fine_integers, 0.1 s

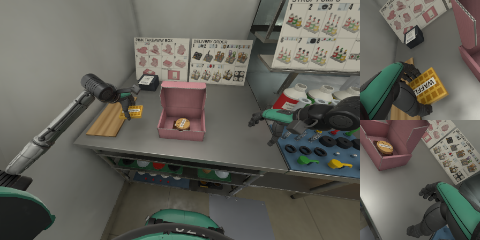R 433 -260 132, 0 0 -100, 90 44 0, 79, tips 15 0 125, 21 94 126, 4 94 125, -13 95 121, -28 95 107. L 507 295 122, 1 0 -100, -98 -19 -1, 70, tips 15 -4 124, 21 -89 125, 4 -89 125, -12 -89 122, -28 -86 109. Base. Head 7 42. Camera 123 10 507, 67 9 -74, 12 -99 -1
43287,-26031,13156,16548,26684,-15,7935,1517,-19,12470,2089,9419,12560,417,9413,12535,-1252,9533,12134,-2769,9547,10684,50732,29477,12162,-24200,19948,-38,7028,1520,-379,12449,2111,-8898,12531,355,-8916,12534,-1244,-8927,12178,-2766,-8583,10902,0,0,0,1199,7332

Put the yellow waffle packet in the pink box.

43279,-26041,13153,16548,26683,-9,7974,1528,-50,12466,2085,9438,12557,415,9379,12536,-1256,9514,12136,-2767,9541,10697,47893,24647,12042,-23549,20811,-56,5535,1473,-1991,12442,2105,-8144,12538,366,-8368,12513,-1228,-8699,12182,-2766,-8585,10900,-6,-13,0,1203,7330
